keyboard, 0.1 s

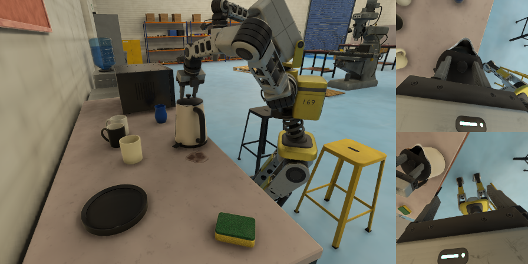R 97 90 1033, 0 100 0, 36 0 93, 110. L -50 239 916, -17 91 38, 90 -1 43, 50. Camera 459, -1 42 91, 100 2 0

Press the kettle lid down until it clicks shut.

L> d6 r10 s14 i1 z12
